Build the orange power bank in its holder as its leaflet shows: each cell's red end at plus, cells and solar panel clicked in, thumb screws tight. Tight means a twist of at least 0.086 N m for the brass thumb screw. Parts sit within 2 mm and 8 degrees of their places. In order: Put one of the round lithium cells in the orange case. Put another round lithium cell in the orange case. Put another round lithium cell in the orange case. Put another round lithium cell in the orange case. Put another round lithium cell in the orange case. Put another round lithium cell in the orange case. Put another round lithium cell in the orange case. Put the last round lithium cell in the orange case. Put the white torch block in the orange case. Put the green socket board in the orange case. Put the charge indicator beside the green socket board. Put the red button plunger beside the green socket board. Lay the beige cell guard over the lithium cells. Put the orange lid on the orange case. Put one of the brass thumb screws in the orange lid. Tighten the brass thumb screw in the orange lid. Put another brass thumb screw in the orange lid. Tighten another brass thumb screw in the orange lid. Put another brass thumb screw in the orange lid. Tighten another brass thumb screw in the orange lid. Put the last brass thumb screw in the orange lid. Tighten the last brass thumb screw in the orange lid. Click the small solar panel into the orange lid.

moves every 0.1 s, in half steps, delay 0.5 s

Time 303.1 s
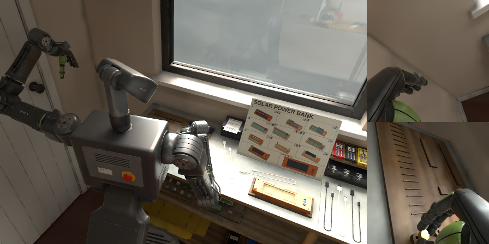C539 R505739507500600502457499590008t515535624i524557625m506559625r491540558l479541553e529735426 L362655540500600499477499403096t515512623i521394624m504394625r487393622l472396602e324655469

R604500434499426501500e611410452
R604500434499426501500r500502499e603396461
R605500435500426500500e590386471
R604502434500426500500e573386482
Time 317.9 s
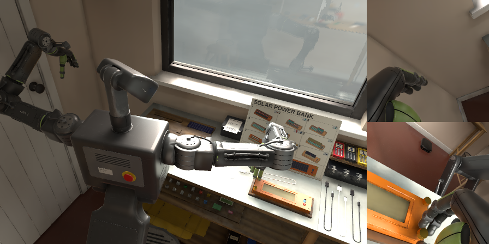C539 R590740455498600497440496420014t515531624i524562625m507557626r490540566l479539559e583665416 L363655540500600499477499403096t515512623i521394624m504394625r487393622l472396602e324655469

R503498497500606500500i499495498m500496498r500500497l501500497
R501498496500604500500i499494498m500496498
R501498496501606499500r500500497l500500498
R500498494501604499500t502508498r500501497l500500498
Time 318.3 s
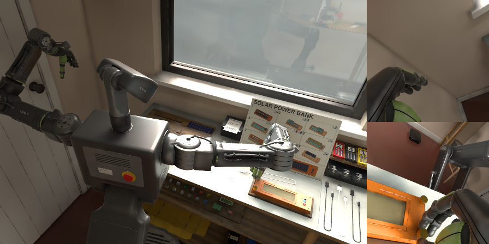C539 R590740455498600497418497442008t515536623i524560625m506557625r490540563l479539557e583666413 L363655540500600499477499403096t515512623i521394624m504394625r487393622l472396602e324655469

R500498494503604500500e474484407 Le499500501
R499498496501606501500r500501498l500501498
R499498496501606501500
R499498496501602499500
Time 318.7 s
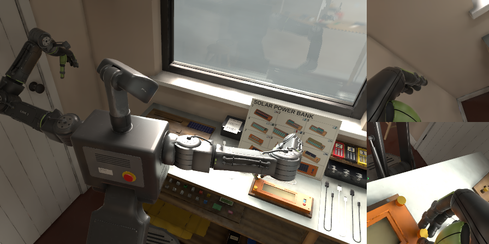C539 R591741455498600499401498517007t515536623i524560625m506556624r490540560l479539554e582663399 L363655540500600499477499403096t515512623i521394624m504394625r487393622l472396602e324655469

R497498497501598499500r500501499l500501499
R496498499501574499500
R497498500503540500500
R499498501501522501500t501506498i499495498m500497499r499501499
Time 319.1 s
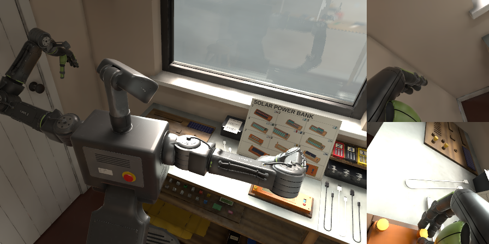C539 R591741454498600501442498581007t515536623i524560625m506556624r490541558l479540552e576659380 L363655539500600499477499403096t515512623i521394624m504394625r487393622l472396602e324655469

R499498501500518500500t501504499i499496499m500498500
R499498501500518500500
R499498501500518500500r500501500
R499498501500518500500e500478506
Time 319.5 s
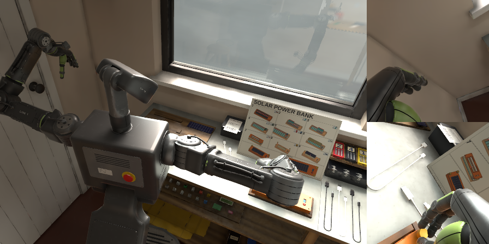C539 R591741454500600502492498600007t515536623i524560625m506556624r490542557l478541551e571652372 L363655539500600499477499403096t515512623i521394624m504394625r487393622l472396602e324655469

R499498501500518500500
R499498501500518500500e502470513
R497498500500518500500e503476517
R496498501500518500500
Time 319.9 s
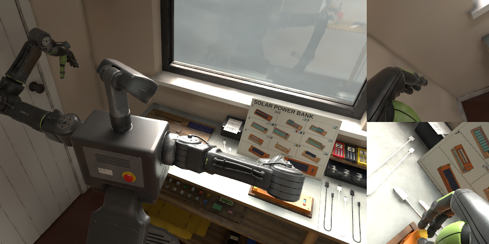C539 R591741454500600502506498600008t515535624i524560625m506556625r490542556l478541551e571648373 L363655539500600499477499403096t515512623i521394624m504394625r487393622l472396602e324655469

R496496501500520500500
R497496503500524500500t502507498
R497496503500528500500t502506498
R499496504500528500500t503508498i499496499
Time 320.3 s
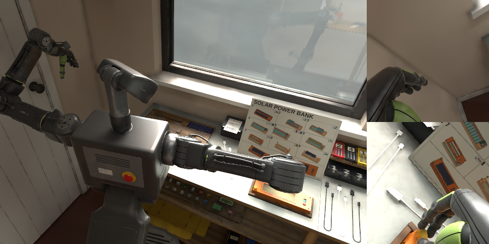C539 R591741454501600501519498598008t515535624i524560625m506556625r490543556l478541551e572643376 L363655539500600499477499403096t515512623i521394624m504394625r487393622l472396602e324655469

R499496504500528500500t503509497i499495498m500497498
R499494504501530499500
R499494504501530499500t503511497i499494498m500496498r500500499
R497494506500540500500
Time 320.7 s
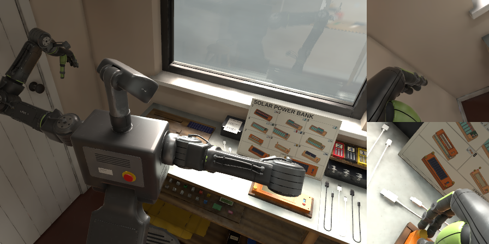C539 R591741454502600501536498593008t514535624i524559625m506556625r490543556l478541551e570648371 L363655539500600499477499403096t515512623i521394624m504394625r487393622l472396602e324655469

R496496507499568501500
R497496509501592501500
R497494509501604499500
R496494510500606500500
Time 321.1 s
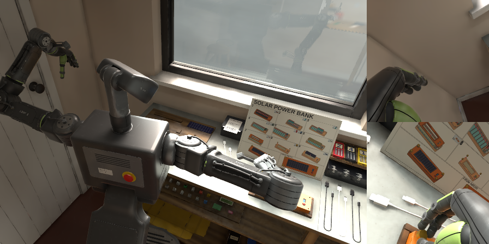C539 R591741454503600501555497583007t515535624i524559625m506555625r490543556l478541551e569654368 L363655539500600499477499403096t515512623i521394624m504394625r487393622l472396602e324655469

R497496511500606500500
R497496511500604500500
R499496513499604499500
R500496514499604501500
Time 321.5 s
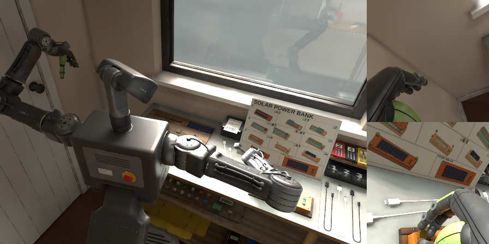C539 R590740454503600501594497535007t514534624i524558625m506555625r490543556l478541551e574661376 L363655539500600499477499403096t515512623i521394624m504394625r487393622l472396602e324655469

R502496513500606500500e514498589
R502496513500590500500t506510497l500501500
R503494511500548500500
hold
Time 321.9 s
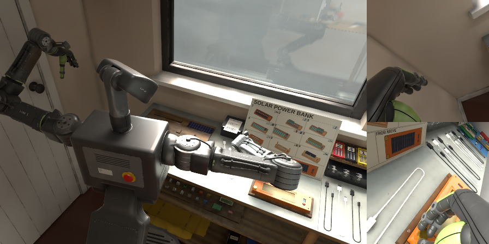C539 R590740454504600499591496459007t513535624i524558625m506556625r490543556l478541551e582663399 L363655539500600499477499403096t515512623i521394624m504394625r487393622l472396602e324655469

Rt501506498i498494498m500490496
hold
R501500504t500503499i499497499m500494498
R500504497500500503500t500501500i501500500m500499500
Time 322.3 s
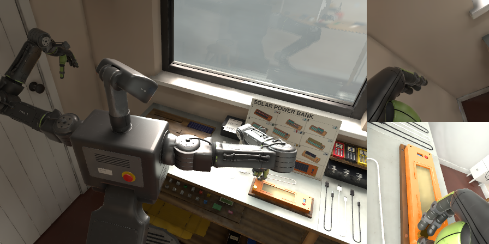C539 R590740456503600497552495415006t516539623i524558625m506560627r490543556l478542551e583663412 L363655539500600499477499403096t515512623i521394624m504394625r487393622l472396602e324655469

R501506493t500498500i501502500m500502500
Rt500496500i500505500m500504499
R500506494499480501500t500496500i500505500m500505499
R500504494499436501500
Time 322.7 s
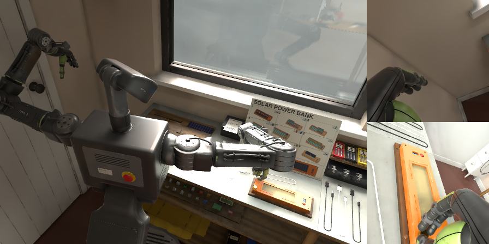C539 R590739456504600497551495414005t517539623i523558625m506560627r490543556l478542551e583663412 L362655539500600499477499403096t515512623i521394624m504394625r487393622l472396602e324655469

R500500494499402501500i500501500
R497498494500390500500
R497498494500386500500
R500498494500384500500e462496382
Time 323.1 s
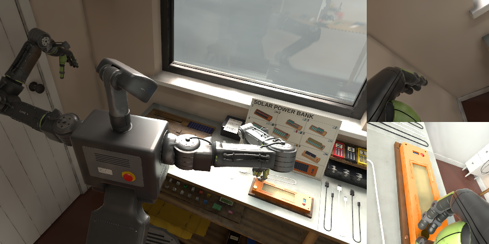C539 R590740455503600497556496417013t517535623i524562625m506564626r490543556l478542551e583663410 L362655540500600499477499403096t515512623i521394624m504394625r487393622l472396602e324655469

R501496496500386500500
R501496496500386500500e446486389
R501496496501390499500
R503498497501402499500t500501499
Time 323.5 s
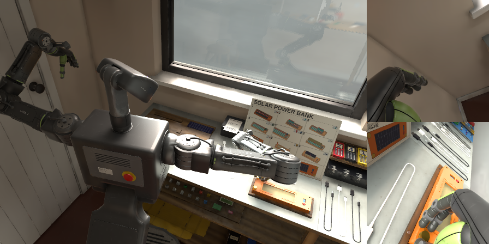C539 R590741455503600499598497480016t518533624i524563625m506566626r490543556l478542551e580663393 L363655540500600499477499403096t515512623i521394624m504394625r487393622l472396602e324655469

R503500497500414500500
R504498501501430501500m500501500r500500501l500499501
R506496503503454500500t500500501
R503496503503472500500l500500501e504474513
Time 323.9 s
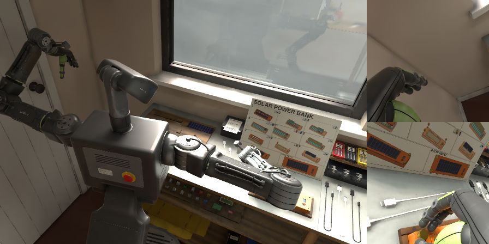C539 R590741454503600500580498560016t517533623i524563625m506566626r490543556l478542551e571660370 L363655539500600499477499403096t515512623i521394624m504394625r487393622l472396602e324655470

R501498501501478501500t499499501r500499501l501500501
R501498501500478500500r500499501e509476523
R501500501500478500500m500499500r500499501e507478521
R504500501500478500500t499498500i500501500r500498503l501498502
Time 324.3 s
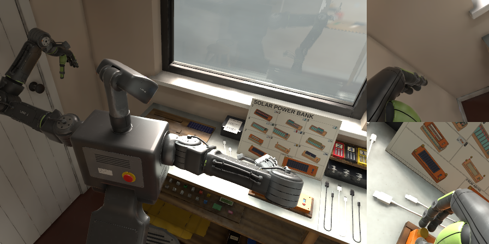C539 R591741454502600501540498592016t517534623i524563625m506567626r490543556l478541551e570649370 L363655539500600499477499403096t515512623i521394624m504394625r487393622l472396602e324655470

R504498501500478497500
R501496501500478497500t499498500m501499499r500499504l500499504
R501496501500476500500t499498500m501499499r500500504
R503498500500464500500m501499499r500500504l500500503
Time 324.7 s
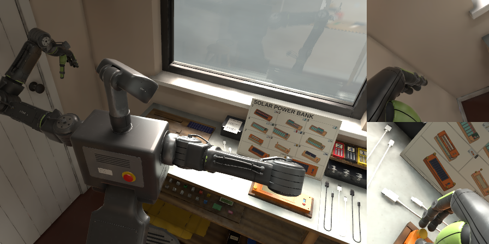C539 R591740454502600501524498597017t517533624i524563625m506567626r490542558l478541552e571644375 L363655539500600499477499403096t515512623i521394624m504394625r487393622l472396602e324655469

R501500501499446499500i500500501m500499500l501499503
R501498504499434499500r500500502
R501498504499424499500r500500502l500500502
R501500504497406500500
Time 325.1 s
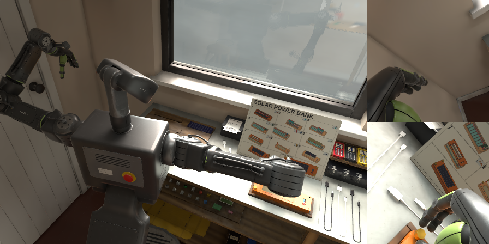C539 R591740454502600501507498600019t516531624i524564625m506565626r490540562l478540556e571649373 L363655539500600499477499403096t515512623i521394624m504394625r487393622l472396602e324655470

R500500506497392500500
R499500507497386500500
R497502506497386500500
R496502504497386500500
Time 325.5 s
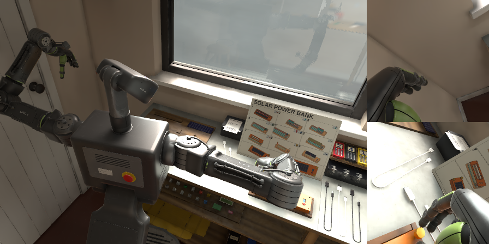C539 R591740455501600502461499592019t515530624i524564626m506565625r490540565l479539559e573659374 L363655539500600499477499403096t515512623i521394624m504394625r487393622l472396602e324655470

R497502503497386500500
R499502501497386497500i500500499
R499502501497386497500
R497502500497384497500i499498499e502500558
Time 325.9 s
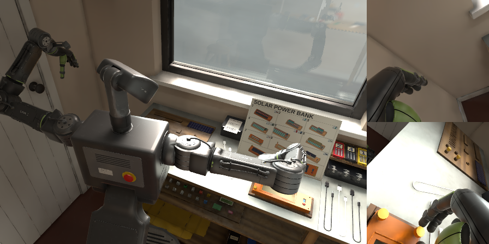C539 R591740456499600501406499533020t515530624i524564626m506565625r490540566l478539560e581663394 L363655540500600499477499403096t515512623i521394624m504394625r487393622l472396602e324655470

R500500500497402497500i499496499
R501498499497446497500
R501500499i500494499
hold
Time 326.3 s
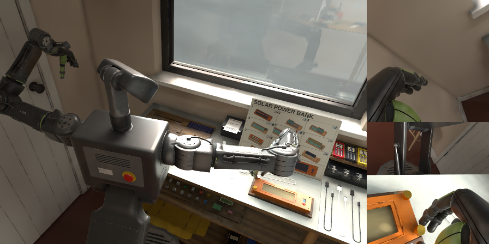C539 R591740457498600499413498452021t515530624i524567626m506565625r490540566l478539560e583666412 L363655540500600499477499403096t515512623i521394624m504394625r487393622l472396602e324655470

R503502500i499494499
R501502499t500503501i499498500m500495500
R499502493500504500500
R497502489500506500500t500504500i500499499m500494499
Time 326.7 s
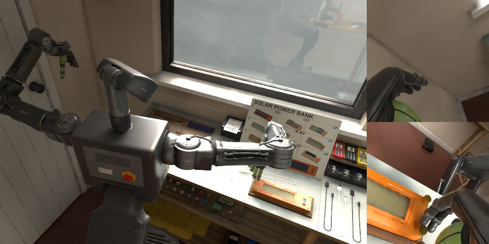C539 R590740457499600497443497418021t515530624i524567626m506564625r490540566l478539560e583665417 L363655540500600499477499403096t515512623i521394624m504394625r487393622l472396602e324655469

R498502490499506499500t500505500m500494500
Rt500505500m500495500
R501500499500504500500t500504500i500501500m500501500
R501500499500520500500t500503499i500499500m500498499
